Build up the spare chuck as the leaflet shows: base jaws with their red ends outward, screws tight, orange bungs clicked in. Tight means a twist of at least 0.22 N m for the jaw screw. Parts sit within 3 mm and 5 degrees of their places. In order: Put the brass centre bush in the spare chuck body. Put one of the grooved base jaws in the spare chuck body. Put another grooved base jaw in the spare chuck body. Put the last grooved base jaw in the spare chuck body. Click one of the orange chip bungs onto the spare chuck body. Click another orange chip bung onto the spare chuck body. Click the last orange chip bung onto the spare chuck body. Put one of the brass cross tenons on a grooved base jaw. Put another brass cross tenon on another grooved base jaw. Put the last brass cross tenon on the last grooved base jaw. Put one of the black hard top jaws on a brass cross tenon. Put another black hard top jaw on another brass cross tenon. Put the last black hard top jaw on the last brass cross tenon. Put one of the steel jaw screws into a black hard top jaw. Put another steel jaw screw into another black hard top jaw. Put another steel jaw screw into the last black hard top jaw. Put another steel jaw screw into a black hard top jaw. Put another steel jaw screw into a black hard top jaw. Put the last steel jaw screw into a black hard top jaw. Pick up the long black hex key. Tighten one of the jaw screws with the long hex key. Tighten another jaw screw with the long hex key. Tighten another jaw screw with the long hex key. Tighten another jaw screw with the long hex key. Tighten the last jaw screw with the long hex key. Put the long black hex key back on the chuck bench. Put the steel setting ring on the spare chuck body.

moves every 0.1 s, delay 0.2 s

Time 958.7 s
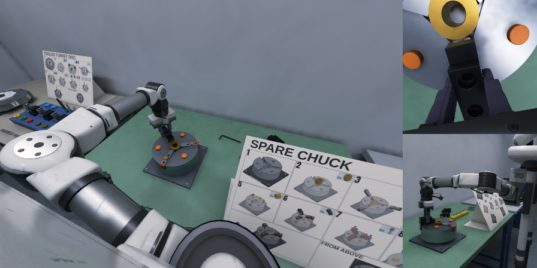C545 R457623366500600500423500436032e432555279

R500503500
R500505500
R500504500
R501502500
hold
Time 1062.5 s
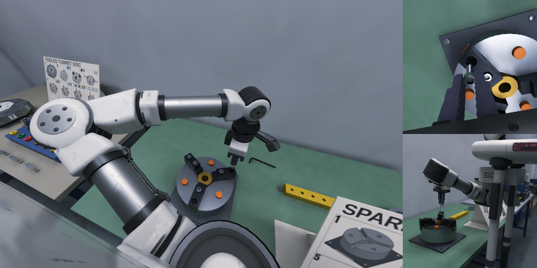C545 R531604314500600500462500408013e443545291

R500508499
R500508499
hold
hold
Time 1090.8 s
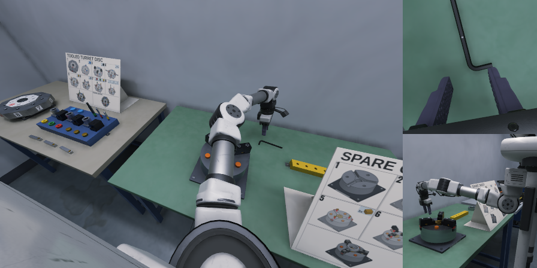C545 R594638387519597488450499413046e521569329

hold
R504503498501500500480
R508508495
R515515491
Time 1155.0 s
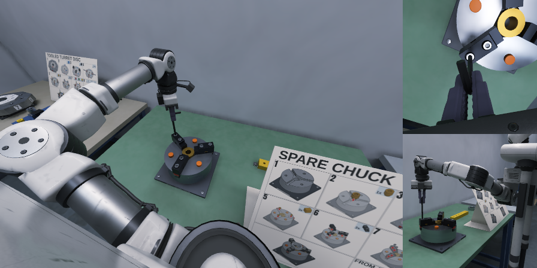C545 R470595362500600500530500405008e434549280

hold
R500500500501503500500
R500500499500516500500
R500501499500533500500
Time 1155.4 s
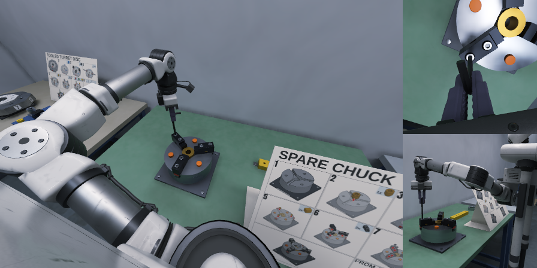C545 R470595362500600500530500405008e434549280

R500501499500547500500
R499501499500555500500
R499501499500558500500
R499501499501560500500
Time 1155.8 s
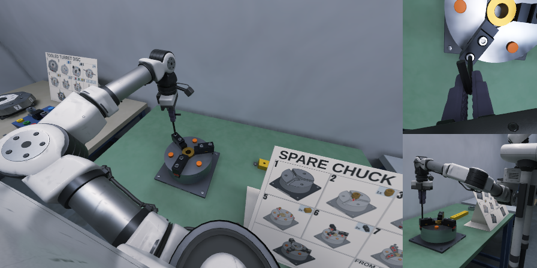C545 R470595361500600500489500401008e433552280

R499501499501560500500e498504499
R498501499501560500500e499500499
R498500500500559501500
R498500500500560501500e500498499
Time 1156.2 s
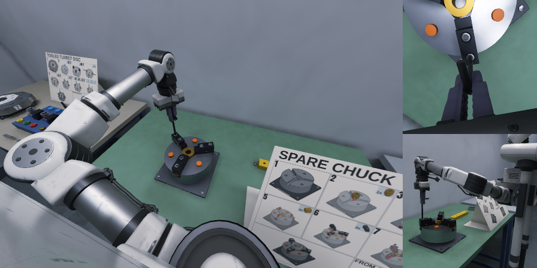C545 R470595361500600500419500442008e432556280

R498500501500560500500e500497498
R498500501501560500500
R498500501501559500500e499500498
R498500502500560500500e500498499
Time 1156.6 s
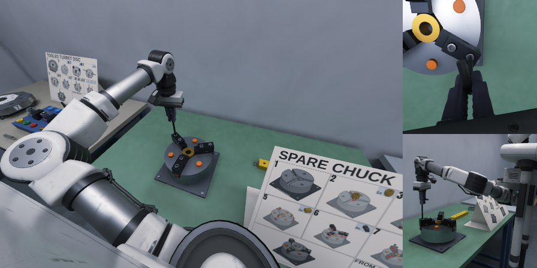C545 R469595361500600500403500523008e431556280

R499500502500560500500
R499500502501560501500e500501501
R500500502501559500500e501497500
R500500502500559500500
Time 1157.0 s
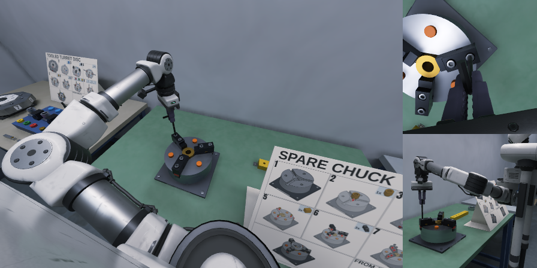C545 R469596361500600500453500588008e431557280

R500500502500560501500e501501502
R501500502500560500500e502497502
R501500501500560500500
R501500501500560501500e501502503
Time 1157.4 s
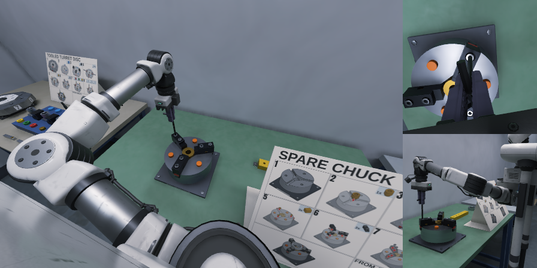C545 R469596362500600500535500594008e432557281

R502500501500560501500e501496499
R502500501500558500500
R501500500500552500500
R501500500500543500500
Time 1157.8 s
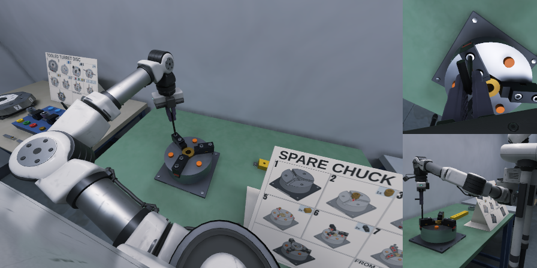C545 R469596362500600500594500535008e432557281

R500500500500526500500
R500500500
hold
hold
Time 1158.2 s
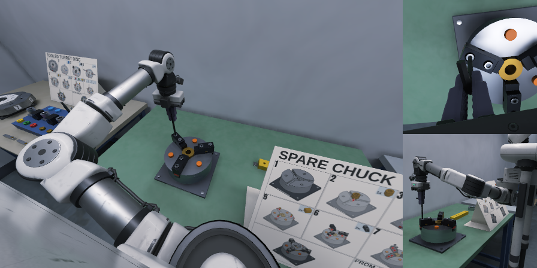C545 R470596362500600499597499476008e432559283

R500499500500497501500
R500498500500493501500
R499495500500487500500
R499492500501479500500e502488497
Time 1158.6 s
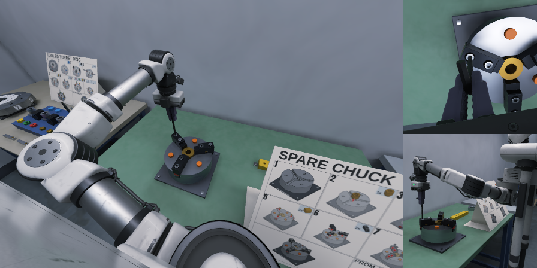C545 R470596362500600499597500477008e432559283

R498493500501463500500
R499496499500449500500
R499499499500441499500
R499500499500440500500
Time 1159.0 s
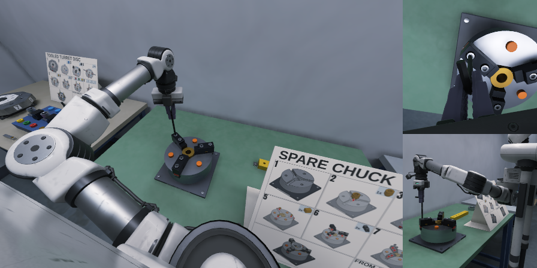C545 R469593362500600500598500518008e432555282

R498500499500440500500
R499500499500439499500
R499500498500439499500
R499500498500439500500e501494497
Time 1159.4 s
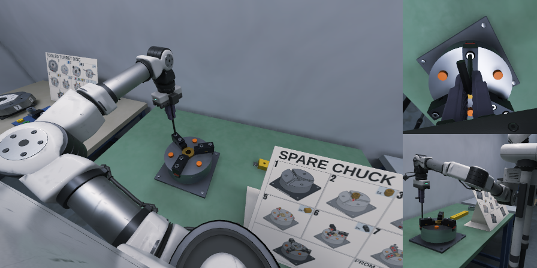C545 R469593362500600500551500586008e433550280

R500499498500440500500e500498498
R501500498500440500500e498504500
R501500498500439500500
R502500499500439500500e499502500
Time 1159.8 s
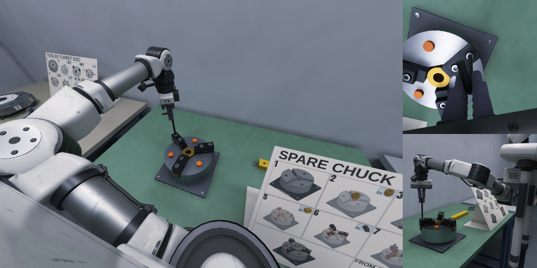C545 R468593361500600500468500595008e434547278

R502499499500439500500e500500500
R502500499500439500500e499503500
R501500499500439500500e500500500
R502500500500439500500e501499500
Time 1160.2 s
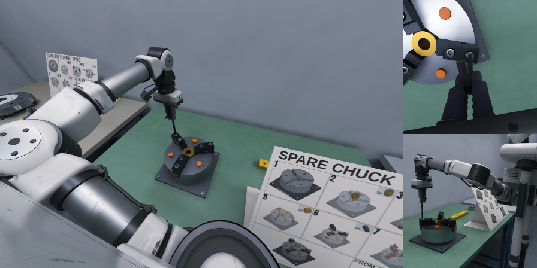C545 R469593361500600500407500537008e434547278

R502499501500439500500e501499501
R502500501500439500500e501498501
R501500501500440500500e499504502
R501500501500440500500
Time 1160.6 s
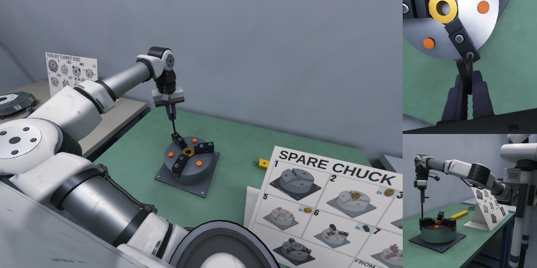C545 R470593361500600500412500452008e434547278

R501500502500439500500e502498501
R501499502500440500500e501500502
R500501501500446500500
R500502501500456500500e500500501
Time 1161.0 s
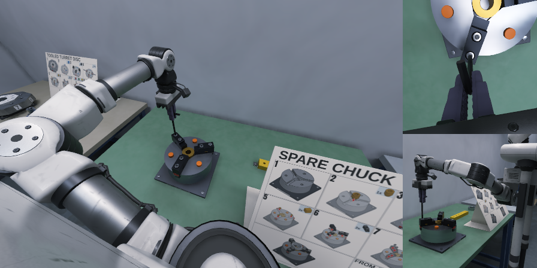C545 R470593361500600500479500402008e434546278

R500502501500473500500e498507502
R500503500
R499504500e498508502
R500504500
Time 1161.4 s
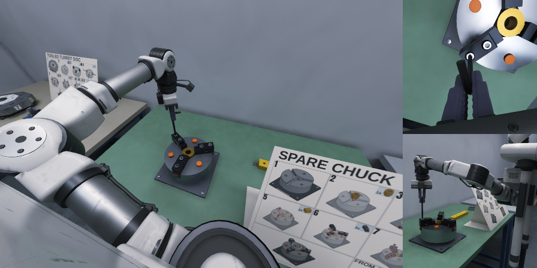C545 R470594362500600500531500405008e434548279

R500503500
hold
hold
hold
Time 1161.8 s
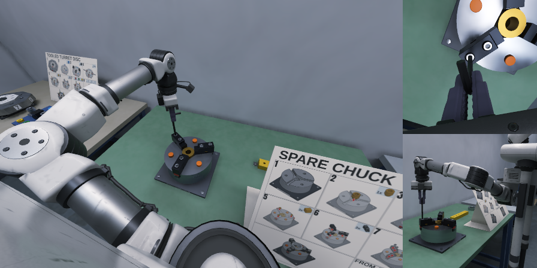C545 R470595362500600500531500405008e434550280

R500500500500516500500
R500500499500534500500
R500500499500548500500
R499501498500555500500
R499501498500559500500
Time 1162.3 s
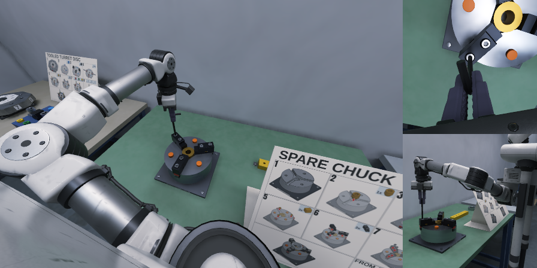C545 R470595362500600500509500400008e433551280

R499501498501560500500
R498501499500560500500e498501497
R498500499500560501500
R498500500500559501500
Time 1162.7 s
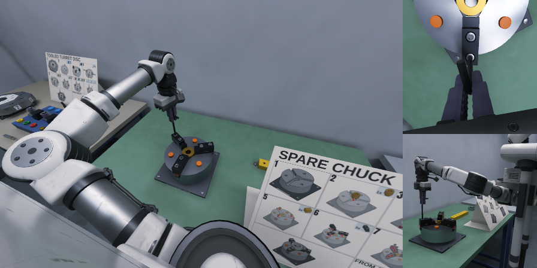C545 R470595361500600500434500425008e431556281

R498500500500560501500e500498498
R498500500500560500500
R498500500500560500500
R498500501500560500500e500498499
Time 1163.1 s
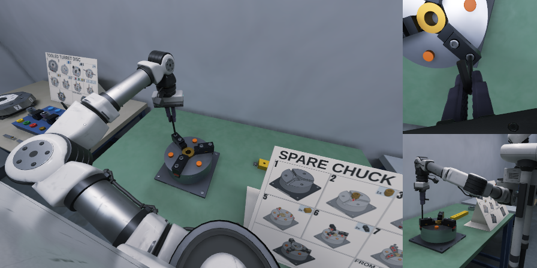C545 R469596360500600500400500501008e431557280

R498500502500560500500
R499500501500559501500e500501501
R499500502500559501500e502495501
R499500502500560501500
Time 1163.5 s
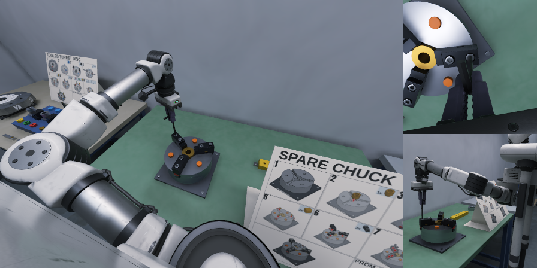C545 R469596361501600500435500576008e431557280

R499500502500560500500
R500500502500560501500e502496501
R501500502500560501500
R501499501500560501500
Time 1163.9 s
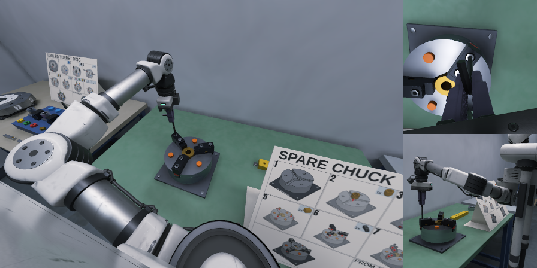C545 R468596362500600500514500599008e431558281

R501499501500560501500e501498501
R501500501500560500500e502494500
R501500500500558500500
R501500500500553501500
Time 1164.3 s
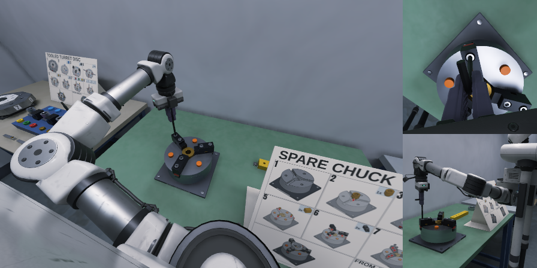C545 R469596362500600500584500554008e432557281

R501500500500544501500
R501500500500526501500
hold
hold
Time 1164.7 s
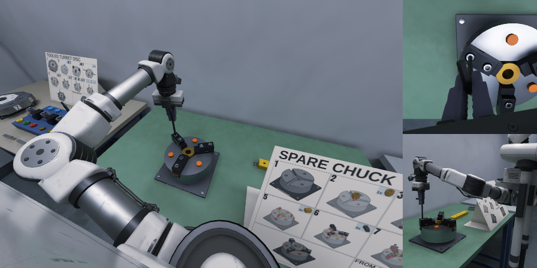C545 R470596362500600500598500483008e432559282

R499500500500500500500
hold
hold
hold
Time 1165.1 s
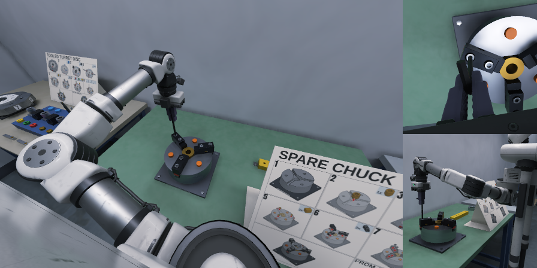C545 R470596362500600500597500474008e432559283

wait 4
R499499501500497501500
R499497501500493501500
R499494500500487501500
R499492500500479501500
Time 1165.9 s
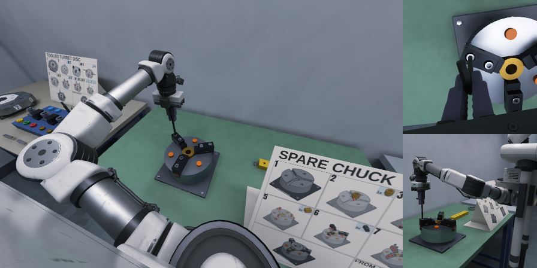C545 R470596362500600499597500477008e432559283

R498494500500463501500
R498497500501449500500
R498499499501441500500
R499499498500440499500e502484493
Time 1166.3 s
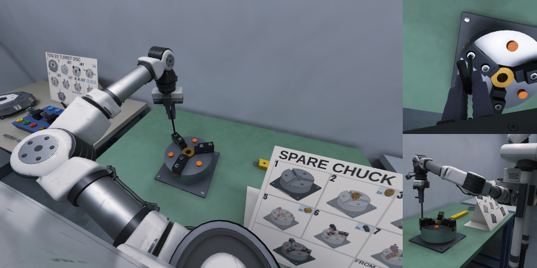C545 R469593362499600499598501517008e433556282

R499500499500440499500
R499500499500439500500
R499500498500439500500
R500499498501439500500e500495496
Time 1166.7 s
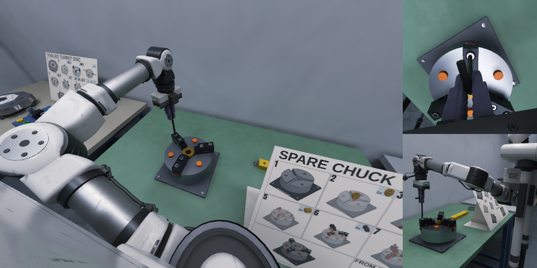C545 R468593362500600500551500586008e433550280

R500499498501439500500
R501500498500440499500e499501499
R501500498500440499500e498502498
R501500499500439500500e499501499
